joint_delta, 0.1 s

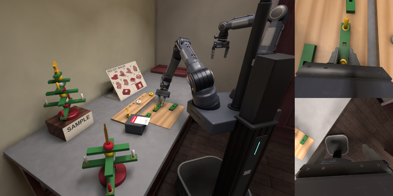R joints -10 11 9 98 -21 79 24, 407 -181 376, 0 0 -100, 0 -100 0, 110. L joints -14 68 -33 93 -20 49 -31, 397 318 25, -40 41 -82, 72 69 0, 29. Torso joints 576. Base. Camera -653 719 656, 86 -24 -45, -28 -96 -1

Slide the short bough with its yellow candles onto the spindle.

R500500500501500500500500 L480457482533504510485471 B500500500
